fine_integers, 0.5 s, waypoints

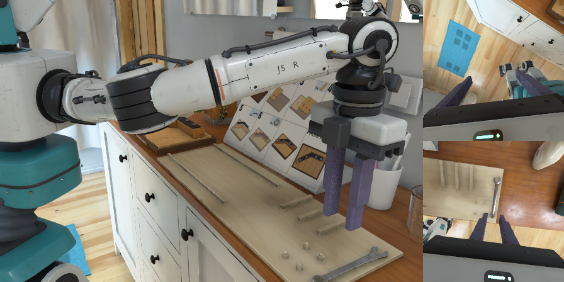R 22 -768 131, 0 0 -100, -59 -81 0, 34. L 290 300 223, 0 0 -100, 0 -100 0, 128. Base. Camera -497 -796 439, 84 41 -36, 43 -90 -1
2188,-76756,13072,29848,-9732,-34,3424,29023,29983,22277,31368,65,26,12800,0,0,0

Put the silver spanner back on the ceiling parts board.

done
